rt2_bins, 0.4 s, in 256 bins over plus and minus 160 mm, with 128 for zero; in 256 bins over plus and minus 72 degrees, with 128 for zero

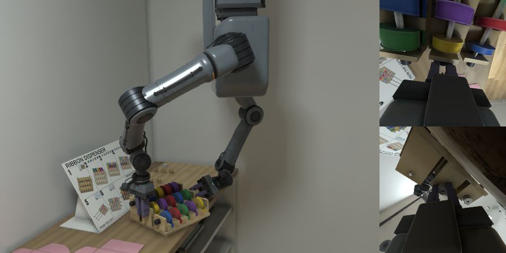R 174 -124 67, 72 69 0, -43 45 -78, 23. L 372 68 69, 0 0 -100, -70 72 -1, 19. Base. Camera 205 1434 677, -2 -98 -20, -100 2 -3

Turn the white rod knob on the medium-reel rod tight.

0 129 128 128 196 184 147 215 128 128 128 128 128 128 255 128 128 128
